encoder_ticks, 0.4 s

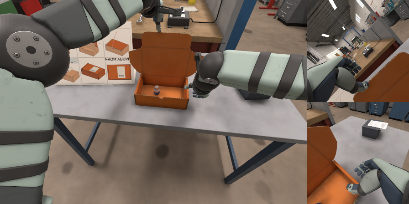R joints 129 17 60 98 66 1 83, 590 -90 99, 52 52 -67, 26 -85 -46, 36, tips 13 15 104, 18 64 105, 4 63 105, -10 64 102. L joints 139 0 42 54 38 -15 -19, 709 58 304, 42 -10 -90, -91 -1 -42, 35, tips 13 -15 104, 18 -63 105, 3 -63 105, -10 -64 102. Torso joints 563. Base. Camera 134 10 495, 67 9 -73, 12 -99 0
3520,2244,2728,3160,2801,2060,2996,36,13,15,104,18,64,105,4,63,105,-10,64,102,3628,2049,2524,2661,2476,1872,1833,35,13,-15,104,18,-63,105,3,-63,105,-10,-64,102,563,0,0,2048

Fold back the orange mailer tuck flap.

3503,2244,2737,3160,2807,2075,2997,32,13,18,104,18,61,105,4,60,105,-10,60,102,3632,2064,2529,2696,2474,1895,1839,32,13,-18,104,18,-60,105,3,-60,105,-10,-60,102,562,0,0,2048
